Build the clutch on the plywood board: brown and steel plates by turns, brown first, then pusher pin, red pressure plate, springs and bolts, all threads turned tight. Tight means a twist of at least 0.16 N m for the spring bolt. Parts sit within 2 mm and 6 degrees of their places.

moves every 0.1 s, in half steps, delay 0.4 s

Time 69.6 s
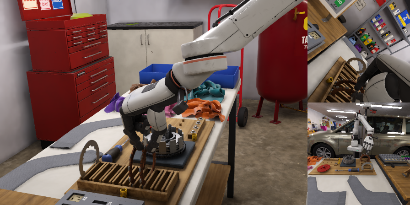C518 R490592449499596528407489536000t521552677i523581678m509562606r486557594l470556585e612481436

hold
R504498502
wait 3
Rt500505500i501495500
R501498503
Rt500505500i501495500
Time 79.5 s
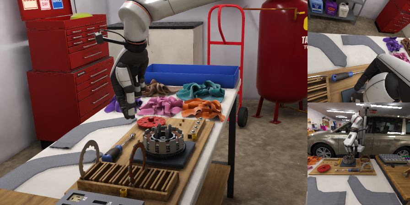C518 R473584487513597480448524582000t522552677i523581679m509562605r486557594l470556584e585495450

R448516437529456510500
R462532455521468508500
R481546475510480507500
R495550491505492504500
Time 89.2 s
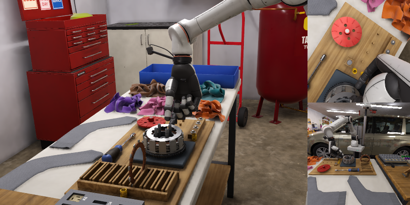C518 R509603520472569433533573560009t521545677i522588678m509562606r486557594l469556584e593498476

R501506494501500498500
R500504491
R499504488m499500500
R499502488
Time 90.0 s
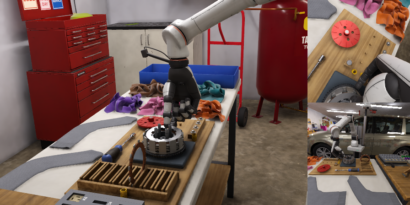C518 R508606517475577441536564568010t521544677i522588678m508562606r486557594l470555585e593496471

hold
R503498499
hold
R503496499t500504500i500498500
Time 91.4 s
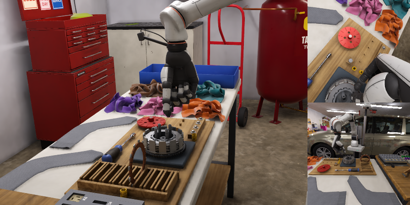C518 R506589511482582445524558578000t522553677i523581678m508562605r486557593l470556585e598490464

R468486406535438506500
R467486404535438506500
R468486402535438506500
R470486406535438506500
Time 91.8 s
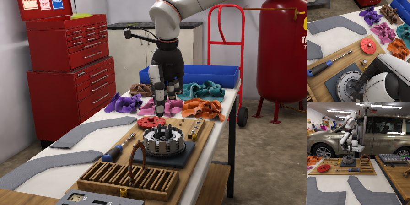C518 R498586493502594465483535592000t522552676i523581678m509562606r486557594l470555585e601486451

R470488406532438507500
R473490405532438507500
R476498413530442506500
R479508423527448504500
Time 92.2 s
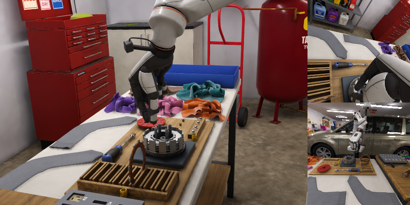C518 R491583474510599495440510579000t522551676i523581678m509562606r486557594l469555585e606483442

R487526445518462504500
R493538468509478504500
R499540488504490502500
R501534498
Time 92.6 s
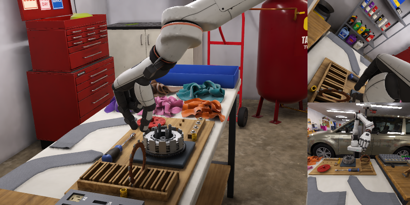C518 R484583456503597523411492545000t522551676i523581678m509562606r486557594l469555585e609482437

R503524504
R503510504
hold
hold
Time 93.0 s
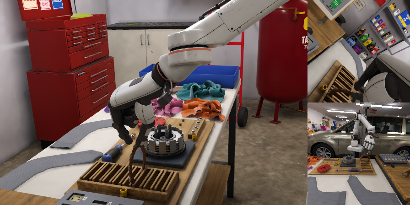C518 R483591451500596528407490535000t522551676i523581678m509562606r486557594l469555585e607483436

R502498501
hold
hold
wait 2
R501498503
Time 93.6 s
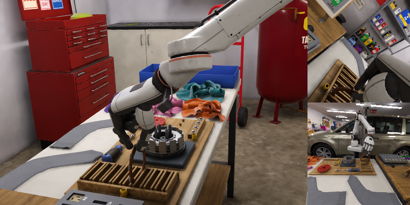C518 R483592451500596528407489536000t522551676i523581678m509562606r486557594l469555585e606483436

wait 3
Rt500505500i501495500
hold
Rt500505500i501494500
Rt499504500i500495500
Rt500505498i501493497m500500499r500500499l501500499
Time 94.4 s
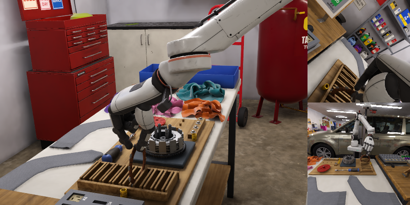C518 R483592452500596528407489536000t522552677i523581678m509562606r486557594l469555585e606483436

Rt501512495i502487494m500499495r500500496l501501496
R504500502t502519493i503482492
Ri503483493m500500495r500500496l501501496
Rt502517494m500500495r500500496l501501496
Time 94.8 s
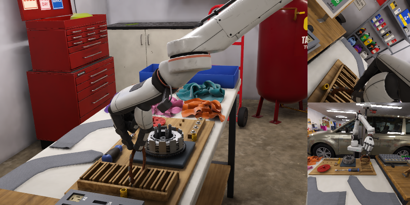C518 R482592452500596528407489536000t521556677i523577679m509562606r486557594l469555585e606483436

Rr500500496
R502494501501500503500m500500496r500501496l500501497
R503484499m500500496r500501496l500501497
R504466500
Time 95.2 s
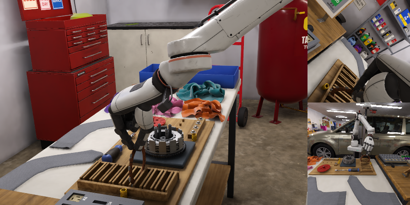C518 R483592452500596528407489536000t521557676i523575678m509561599r486557588l470557579e606483436

R505446504m500500496r499501496l500501497
R505428518496504498500
R506408534489510495500m500501497r499501497l500501498
R509412560478522491500m500502498r500502498
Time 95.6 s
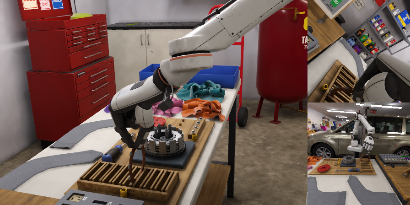C518 R483590452499596528407488536000t521557676i523575678m509561594r486558584l470558576e607483436

R511424588465536490500
R512456599456544485500
R513490597450548484500
R515516596448552484500
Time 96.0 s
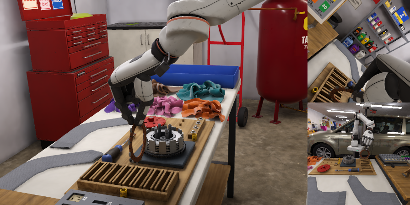C518 R484571459503598520411494545000t521557676i523575678m509563590r486559580l469559573e613481439

R520530596451552483500
R523536594451552483500
R530540590450552484500
R536544586450550484500
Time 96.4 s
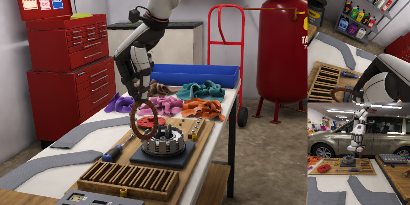C518 R487567475513598486429519568000t521557676i523575678m509564590r486560580l469559573e608483444

R538546581452550485500
R543548576452550484500
R547552572450550484500
R548552566450550484500
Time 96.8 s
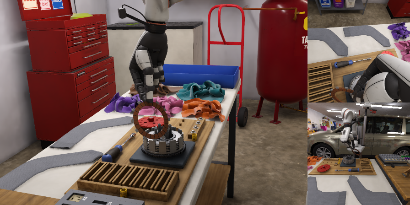C518 R493576495508579440467559574000t521557676i523575678m509564590r486560580l469559573e594492462

R550550558452548485500
R542542542460540487500
R531530528471528490500
R518514513485514495500
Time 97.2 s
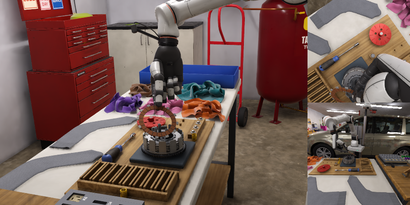C518 R501585508490555417497583555000t521557676i523575678m509564590r486560580l469559573e591499474

R509504504t503517494m500500499r499502499
hold
hold
hold
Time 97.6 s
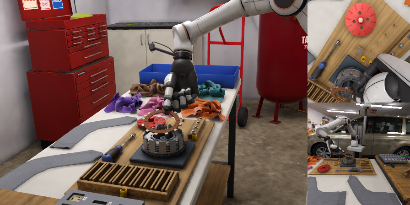C518 R507592516470533411516594529000t521557676i523575678m509564590r486560580l469559573e592506487

hold
R502500496
hold
hold
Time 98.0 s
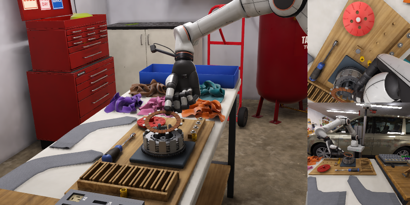C518 R508592516470532410516594528000t521557676i523575678m509564589r485561579l469559572e592507488

hold
R501506498496500500500
R500518500490500497500
R500530500487500498500
R500534500487500498500
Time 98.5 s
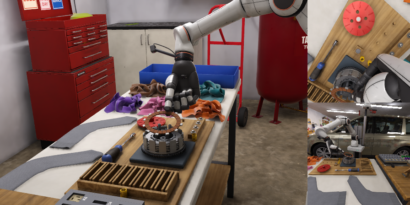C518 R508592516470532410516594529000t521557676i523575678m509564589r485561579l469559572e592507488

R503530499492500498500
R503520499
R503510499499502502500
R501506498
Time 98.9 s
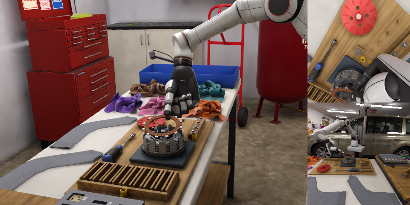C518 R508597516470526408518596522000t521557676i523575678m509564589r485561579l469559572e590511491

R502502501500500500500
hold
hold
hold
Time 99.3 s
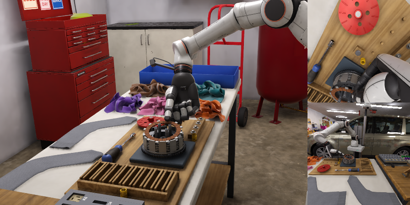C518 R508601516470524408518597519000t521557676i523575678m509564589r485561579l469559572e588514494

R501496498t504515495i503486495
R500494500t502507498i501493498
R502492505508500497500t499500500i499500500l500500501
R504490511516500494500t499499500i499501500l500500501
R504486511531500491500t500498500i500501500l501500500
R505488509547500485500t500498499i500502499l501500500
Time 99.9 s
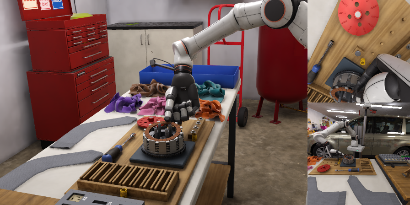C518 R508601516470524408518597519000t522557676i524575678m509564589r485561579l469559572e588515494

R502498496550500484500t500496500i499504500
R499510488545500486500i499505500m500500503r500499502l500499502
R498516490529500490500t500497500m500499507r501497505l501498505
R498512495516500494500i500503500m500499505r500497509l501497507
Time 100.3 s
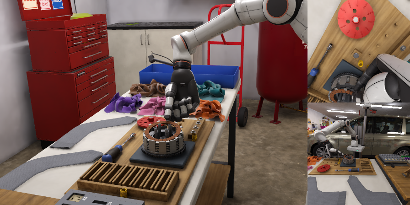C518 R508601518471537411522592531000t521555676i523577678m509564589r485561579l468559573e589510490

R501508498m500499509r500499505l501499505
Rm499501506r500500503l500501504
Rt500499501m499501505r500500503l501500502
Rm500500503l500500502
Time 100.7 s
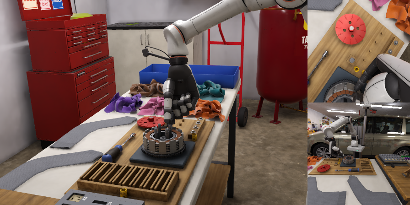C518 R508603518476564427531576557000t521551676i523581678m509563592r486560582l468558575e590501479

R502496501t500496500i499504500m500500503r500500503l501499502
R500486504503498499500r500500503
R500474509510498498500m500500502l501499501
R497460516523498493500r500499502l501499501
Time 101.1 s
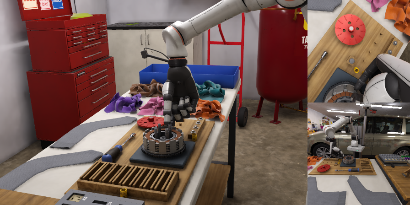C518 R508605518477566429531575559002t521550676i523583678m509563601r486558589l469557582e590501478

R490452524538496490500m500499501r500499502
R482456532553494488500m500499501l500500501
R478472532562492483500
R476492531567492481500
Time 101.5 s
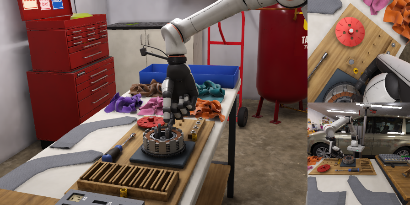C518 R508601520478570432532571563007t521547676i522586678m509563604r486558592l470556584e591499476

R475510528566492483500
R478532523555494487500
R482552518545496489500
R490560511530498492500
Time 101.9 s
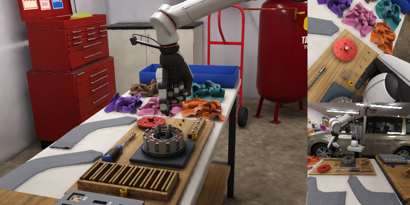C518 R504595529490593465534537587007t521546676i522587678m509562606r486557594l469556585e588496467

R496558505515498496500
R501542503
R503524499502500501500
R503510499
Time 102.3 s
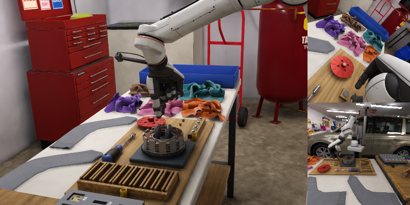C518 R500603535501600501532499595007t521546676i522587678m509562606r486557594l469556585e581501463

hold
hold
hold
hold
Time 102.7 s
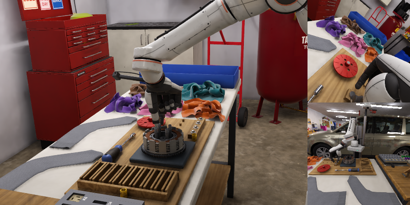C518 R500611536502600505532495595007t521546676i522587678m509562606r486557594l469556585e578503463

hold
R504498502
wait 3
R503502499
R503506499
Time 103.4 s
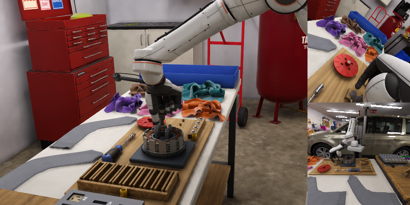C518 R500612536502600505532495595007t521546676i522587678m509562606r486557594l469556585e579503463

R503514499
R503518499
R501516498
R501510498
R503504499
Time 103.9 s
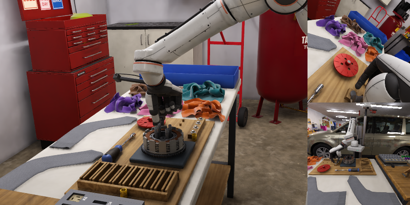C518 R500613536502600505532495595007t521546676i522587678m509562606r486557594l469556585e578503463

hold
Rt501499501
hold
Rt501499500i500498500
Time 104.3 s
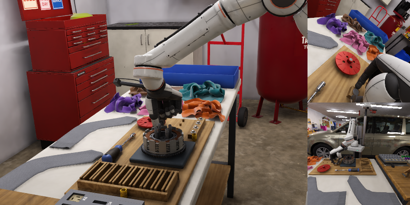C518 R500616536502600505532495595007t521546676i522587678m509562606r486557594l469556585e577504464

Ri500496501
Ri500496500
Rt500505499i500498499m500500499r500500499l501500499
R503502499500500500500t500509498i501495497m500500496r500500496l501500497
Ri501494497m500499495l501501496
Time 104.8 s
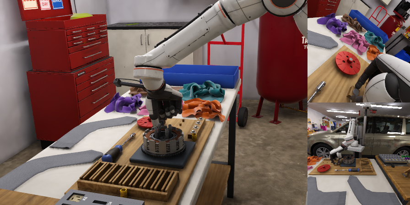C518 R500616536502600505532495595008t521545677i522586678m509562606r486557594l469556585e577504464

Rt500506499i501495499m500500495r500500496l501500496
R504502502m500500495r500500496l500500496
Rt501507499i501494499m500500496r500500496l500501497
Rt501509498i501494498m500500496r500501496l500501497
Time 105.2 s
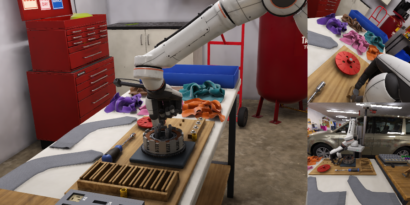C518 R500616536502600505532494595005t521547676i522584677m509562602r486557591l470556582e577504464

Ri501493498m500500496r500501497l500501497
Rt501511497i501492497m500500496r500501497l500501497
R504500502m500500496r500501497l500501497
R504498500
